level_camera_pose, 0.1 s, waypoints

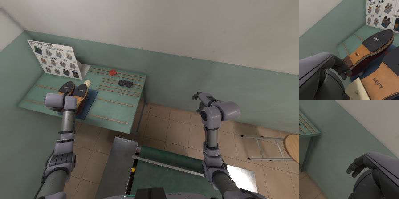R 299 595 223, 0 100 0, -4 0 100, 71, tips 15 4 125, 24 89 125, 5 89 125, -11 40 66, -27 38 59. L -599 678 241, -1 100 0, 97 1 -23, 61, tips 15 -9 124, 24 -85 125, 5 -85 125, -11 -40 66, -27 -38 59. Base. Camera 1652, 0 92 39, 100 0 0
R575649306500600500496500600071t500500500i500500500m500500500r500500500l500500500 L350670310499600500597501477061t500500500i500500500m500500500r500500500l500500500 B500500500

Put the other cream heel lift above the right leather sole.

R575649306500600500496500600070i500501500l500500499 L352668310499600500594501466059i500501500m500501500r500500499
